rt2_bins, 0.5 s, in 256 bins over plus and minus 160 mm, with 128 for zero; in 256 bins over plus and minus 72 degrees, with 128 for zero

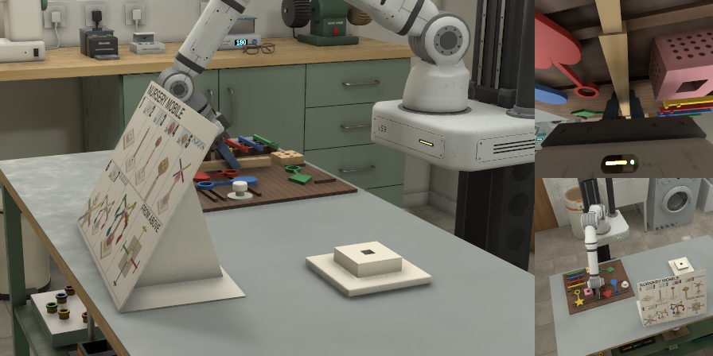R 486 -176 828, -57 8 -82, -13 -99 0, 17. Base. Camera 1359 1547 1338, -47 -84 -27, -87 49 1

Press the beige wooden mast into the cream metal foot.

0 130 137 163 133 122 133 237 128 128 128
